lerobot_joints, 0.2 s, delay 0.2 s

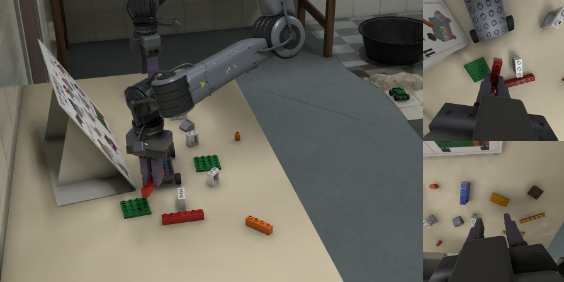R joints -31 23 -30 121 -14 -82 50, 169 -140 128, 0 0 -100, 0 -100 0, 45. L joints -5 16 5 87 -68 -72 -73, 354 317 81, 0 1 -100, -69 72 0, 14. Torso joints 698. Base. Camera 806 1546 925, -38 -78 -50, -89 45 -3
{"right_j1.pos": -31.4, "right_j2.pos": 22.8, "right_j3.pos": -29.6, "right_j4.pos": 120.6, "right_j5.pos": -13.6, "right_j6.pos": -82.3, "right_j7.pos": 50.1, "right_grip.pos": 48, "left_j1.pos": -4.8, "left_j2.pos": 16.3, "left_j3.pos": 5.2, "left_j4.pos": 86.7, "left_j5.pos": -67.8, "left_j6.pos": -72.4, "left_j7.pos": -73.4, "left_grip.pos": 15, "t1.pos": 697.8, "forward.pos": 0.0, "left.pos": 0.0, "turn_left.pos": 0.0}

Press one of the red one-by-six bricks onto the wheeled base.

{"right_j1.pos": -31.4, "right_j2.pos": 22.9, "right_j3.pos": -29.6, "right_j4.pos": 120.6, "right_j5.pos": -13.6, "right_j6.pos": -82.2, "right_j7.pos": 50.2, "right_grip.pos": 48, "left_j1.pos": -14.8, "left_j2.pos": 11.3, "left_j3.pos": 1.3, "left_j4.pos": 97.9, "left_j5.pos": -57.6, "left_j6.pos": -77.1, "left_j7.pos": -60.3, "left_grip.pos": 0, "t1.pos": 697.9, "forward.pos": -0.1, "left.pos": -0.2, "turn_left.pos": 0.0}
